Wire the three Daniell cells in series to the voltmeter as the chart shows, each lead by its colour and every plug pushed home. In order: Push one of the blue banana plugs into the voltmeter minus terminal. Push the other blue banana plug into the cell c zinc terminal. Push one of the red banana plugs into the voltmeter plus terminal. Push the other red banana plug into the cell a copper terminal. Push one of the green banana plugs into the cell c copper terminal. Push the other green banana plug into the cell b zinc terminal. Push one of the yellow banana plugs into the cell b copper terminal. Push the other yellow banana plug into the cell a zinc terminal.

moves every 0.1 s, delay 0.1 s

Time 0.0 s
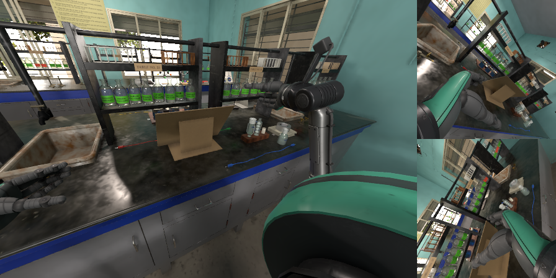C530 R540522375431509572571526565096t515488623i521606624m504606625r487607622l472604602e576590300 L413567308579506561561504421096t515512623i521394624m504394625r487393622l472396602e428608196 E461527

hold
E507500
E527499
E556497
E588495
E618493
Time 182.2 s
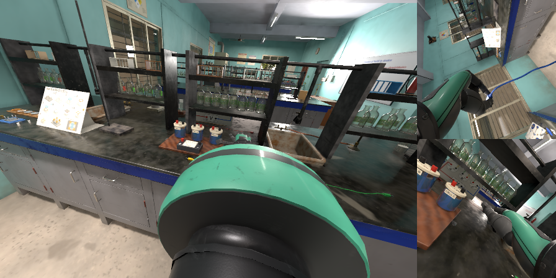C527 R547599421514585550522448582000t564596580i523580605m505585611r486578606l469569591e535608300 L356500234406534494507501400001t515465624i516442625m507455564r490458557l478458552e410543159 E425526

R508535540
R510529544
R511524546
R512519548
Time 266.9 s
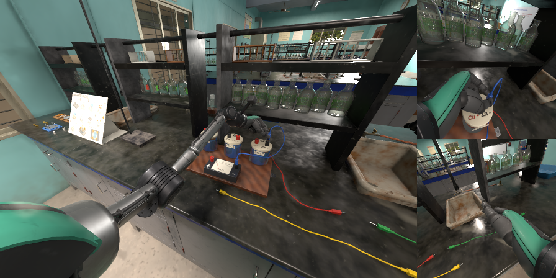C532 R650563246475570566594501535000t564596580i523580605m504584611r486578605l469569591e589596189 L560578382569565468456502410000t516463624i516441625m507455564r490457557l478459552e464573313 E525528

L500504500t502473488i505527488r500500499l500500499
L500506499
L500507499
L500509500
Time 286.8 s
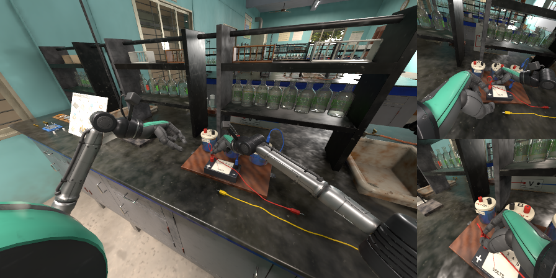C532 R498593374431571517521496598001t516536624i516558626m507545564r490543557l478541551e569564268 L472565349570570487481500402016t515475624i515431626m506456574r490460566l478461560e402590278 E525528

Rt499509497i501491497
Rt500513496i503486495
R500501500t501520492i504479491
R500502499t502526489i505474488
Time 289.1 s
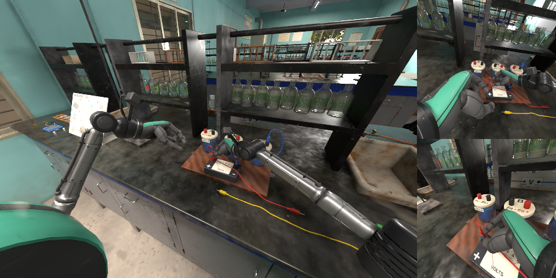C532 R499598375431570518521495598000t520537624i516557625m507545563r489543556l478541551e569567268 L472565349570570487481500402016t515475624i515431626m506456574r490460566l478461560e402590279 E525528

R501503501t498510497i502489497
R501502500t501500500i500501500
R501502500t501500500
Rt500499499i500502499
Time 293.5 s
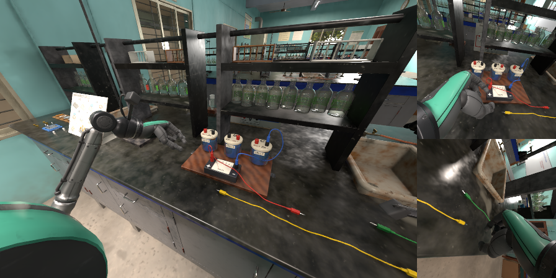C532 R617591267526588460574509567016t515525624i515568626m506543574r490540566l478539560e618542191 L472565349570570487481500402016t515475624i515431626m506456574r490460566l478461560e402590278 E525528

R539515462492506489500
R534515468492505489500
R527515474493504489500
R516514485494503491500
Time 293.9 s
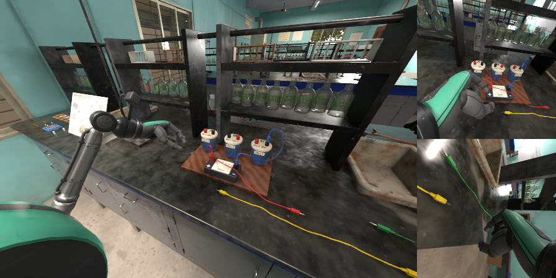C532 R632597252535578448580504560016t515525624i515568626m506543574r490540566l478539560e615541180 L472565349570570487481500402016t515475624i515431626m506456574r490460566l478461560e402590278 E525528

R506512494496503494500
R500507500
R499503501499501499500
R500500500
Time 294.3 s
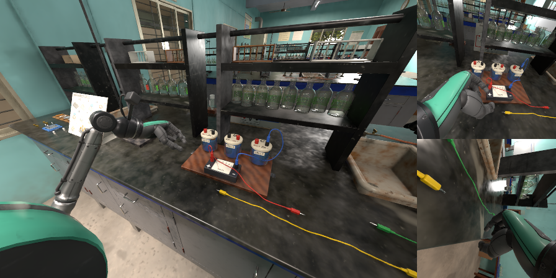C532 R636602248540571442582501557016t516525624i515568626m506543574r490540566l478539560e616542181 L472565349570570487481500402016t515475624i515431626m506456574r490460566l478461560e402590278 E525528

hold
hold
B500502502
B500509510
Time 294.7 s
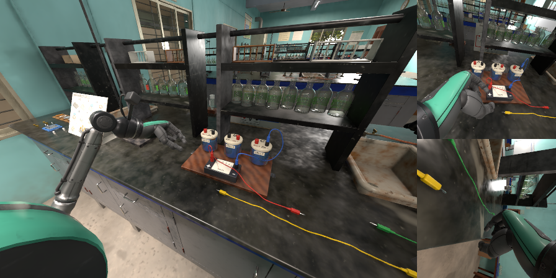C532 R636602248540571442582501557016t516525624i515568626m506543574r490540566l478539560e616542182 L472565349570570487481500402016t515475624i515431626m506456574r490460566l478461560e402590278 E525528

B500520522
B500532536
B500542547
B500550557
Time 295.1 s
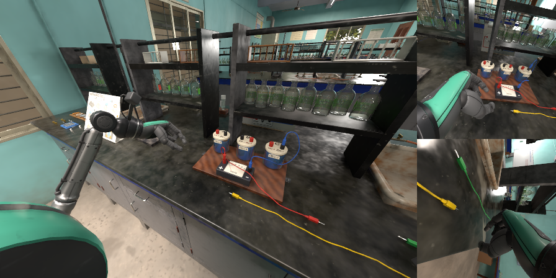C532 R636602248539571442582501557016t516525624i515568626m506543574r490540566l478539560e616542179 L471565349569571487481500402016t515475624i515431626m506456574r490460566l478461560e404590279 E525528

B499556563
B499558566
B499558565
B499555562
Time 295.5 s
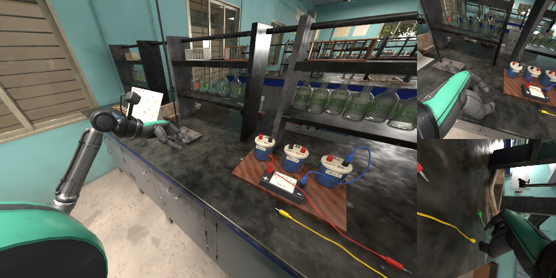C532 R636602248540571442582501557016t516525624i515568626m506543574r490540566l478539560e617542177 L472565349570570487481500402016t515475624i515431626m506456574r490460566l478461560e406590279 E525528

B499549555
B500540545
B500529533
B500517520
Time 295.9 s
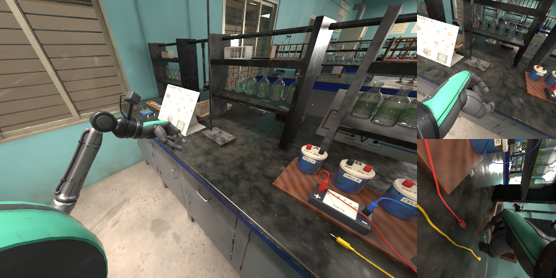C532 R637601248540571442582500557016t516525624i515568626m506543574r490540566l478539560e618542179 L472565349570570487481500402016t515475624i515431626m506456574r490460566l478461560e405590278 E525528

hold
hold
hold
hold
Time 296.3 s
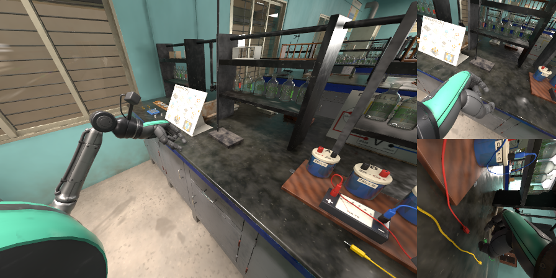C532 R636602248540571442582501557016t516525624i515568626m506543574r490540566l478539560e615542182 L471565349570570487481500402016t515475624i515431626m506456574r490460566l478461560e402590278 E525528

hold
hold
hold
hold
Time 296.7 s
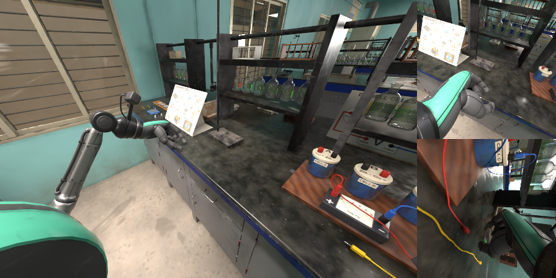C532 R636602248540571442582500557016t516525624i515568626m506543574r490540566l478539560e616542181 L472565349570570487481500402016t515475624i515431626m506456574r490460566l478461560e402590278 E525528

hold
hold
E499501
E487501
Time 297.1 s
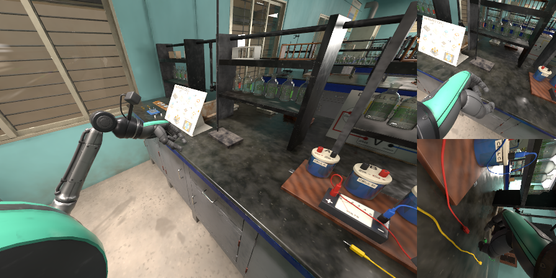C532 R636602248540571442582501557016t516525624i515568626m506543574r490540566l478539560e616542182 L472565349570570487481500402016t515475624i515431626m506456574r490460566l478461560e402590278 E525528

E461503
E427506
E393508
E367510
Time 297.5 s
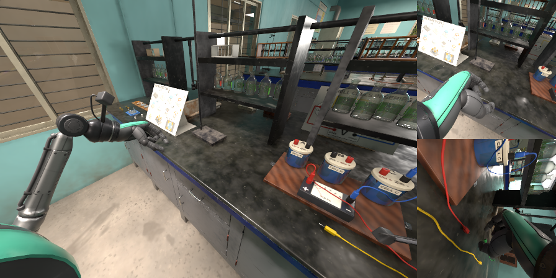C533 R631601271549571449571501570016t516525624i515568626m506543574r490540566l478539560e622542202 L451565343571570499498500400016t515475624i515431626m506456574r490460566l478461560e395590262 E515529

E351511
E348512
E357511
E379509
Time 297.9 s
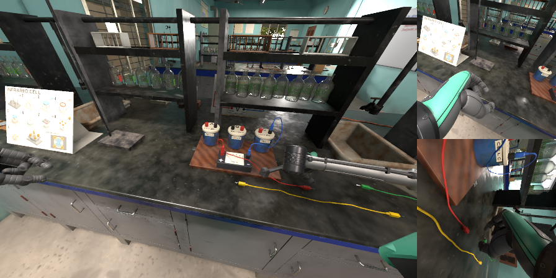C535 R583601340569571486520500598016t516525624i515568626m506543574r490540566l478539560e614541278 L394564299559570539554500416016t515475624i515431626m506456574r490460566l478461560e393589199 E481531

E411507
hold
hold
hold
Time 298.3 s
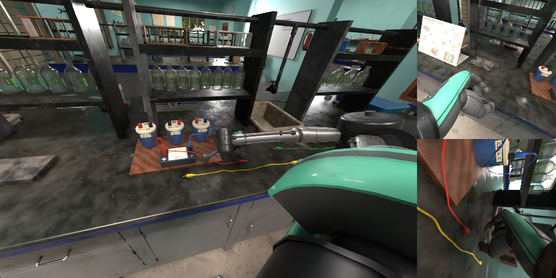C536 R537600364570571511483500599016t516525624i515568626m506543574r490540566l478539560e589541317 L376564258542570558581500441016t515475624i515431626m506456574r490460566l478461560e410589164 E460533

hold
hold
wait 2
R498503495
R496508492
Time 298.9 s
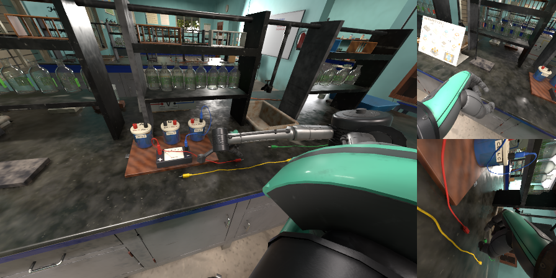C536 R535600364569571512482500598016t515525624i515568626m506543574r490540566l478539560e587541318 L375564256541570558582500443016t515475624i515431626m506456574r490460566l478461560e411589163 E459533

R497517497
R501522504
R503521508
R503515507501500500500
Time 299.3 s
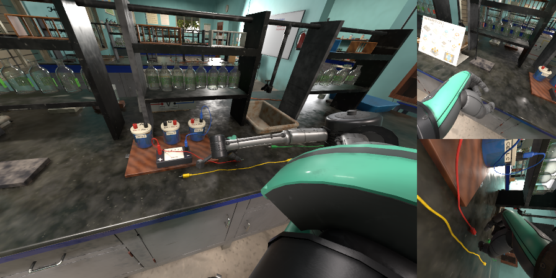C536 R535607364569571512482501598016t516525624i515568626m506543574r490540566l478539560e586543320 L375564256541570558582500443016t515475624i515431626m506456574r490460566l478461560e411589163 E459533

R501508504501500500500
hold
hold
hold
R500500500
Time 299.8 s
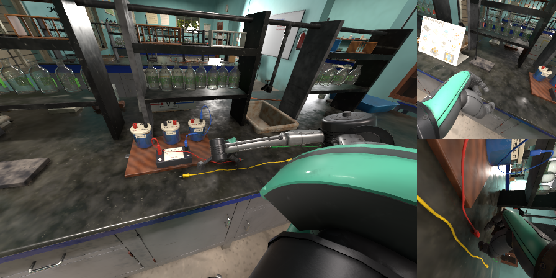C536 R535610365570571513482500598016t516525624i515568626m506543574r490540566l478539560e585544320 L375564256541570558582500443016t515475624i515431626m506456574r490460566l478461560e411589163 E459533

R498502499500499500500
R496504499
R495504499500498500500
R496504499
R496504499500498500500
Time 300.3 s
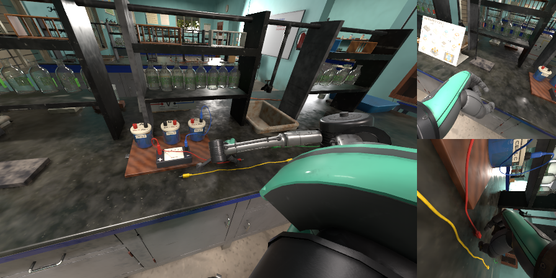C536 R534612365569571514481500598016t516525624i515568626m506543574r490540566l478539560e584544321 L375564256541570558582500443016t515475624i515431626m506456574r490460566l478461560e411589163 E459533

R496504499
R496504499500499500500
R496504499500499500500
R496504499500498500500
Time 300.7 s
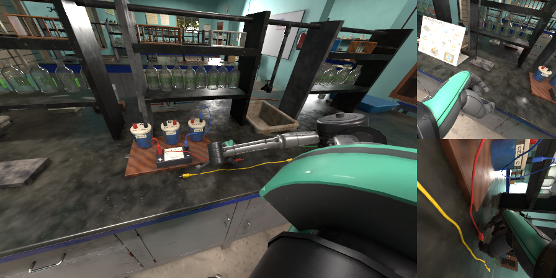C536 R532613365569571515479500598016t516525624i515568626m506543574r490540566l478539560e583545322 L375564256541570558582500443016t515475624i515431626m506456574r490460566l478461560e411589163 E459533

R496504500
R498504500
R501504501500499500500
R503503502
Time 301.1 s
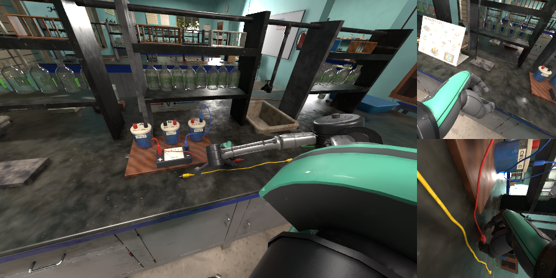C536 R531615365569571516477500597016t516525624i515568626m506543574r490540566l478539560e582546322 L375564256541570558582500443016t515475624i515431626m506456574r490460566l478461560e411589163 E459533

R505502502
R505502502
R505502502
R505502503
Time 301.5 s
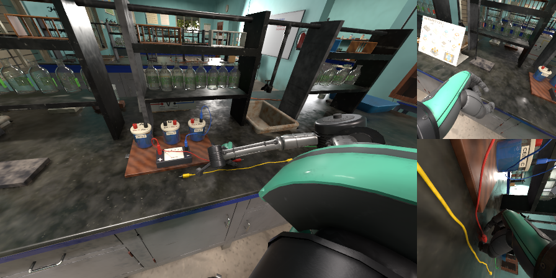C536 R532616365569571517476500597016t516525624i515568626m506543574r490540566l478539560e583546322 L375564256541570558582500443016t515475624i515431626m506456574r490460566l478461560e411589163 E459533

R505502503
R505502502
R499499499t500500501
hold
